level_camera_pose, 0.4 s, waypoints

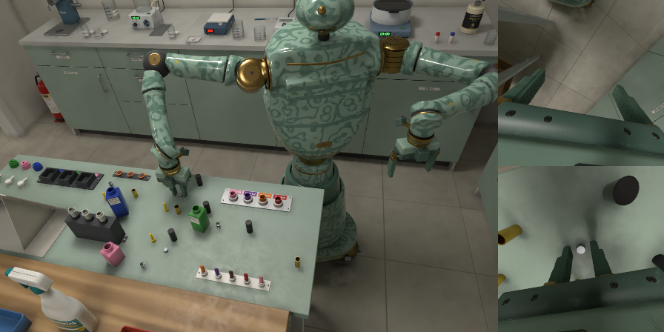R -343 934 855, -1 100 1, 97 1 -24, 30. L 428 819 785, 0 100 0, 99 0 12, 110. Base. Camera 952, -7 69 72, 100 9 0
R414734464499600501597501476030 L607705446500600500599500512110 B500500500

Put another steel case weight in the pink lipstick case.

R414734464500600500597500475000
